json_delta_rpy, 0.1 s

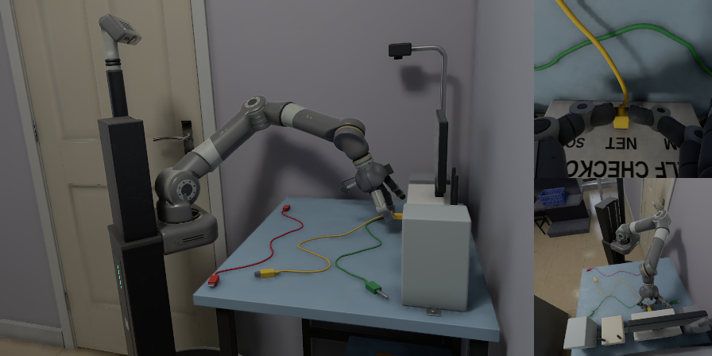R 580 -445 45, 31 -33 -89, 75 66 2, 13, tips 0 -21 158, 30 114 166, 0 16 160, -30 126 156. Camera -352 -1401 505, 46 86 -24, 87 -48 -6

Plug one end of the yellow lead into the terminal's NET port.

{"arm": {"position": {"x": 1.6, "y": -1.7, "z": -0.1}, "grip": 0.00}}
